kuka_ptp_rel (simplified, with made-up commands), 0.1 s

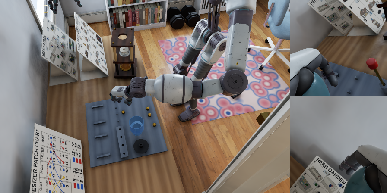R joints 93 45 -71 92 -121 78 -135, 817 -219 463, 0 0 -100, 100 0 0, 119, tips 21 -14 152, 30 130 154, 6 130 155. L joints 47 49 -47 89 73 -51 -24, 707 266 104, 2 -3 -100, -69 73 -4, 17, tips 24 -32 133, 26 -84 135, 9 -55 93. Torso joints 556. Base. Camera 881 1011 1162, -24 -55 -80, -91 41 -1

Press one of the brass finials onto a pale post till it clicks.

L: PTP_REL {A1 -0.54, A2 -0.40, A3 -0.06, A4 -0.98, A5 -1.08, A6 1.01, A7 0.74}
L: GRIP(16.9)
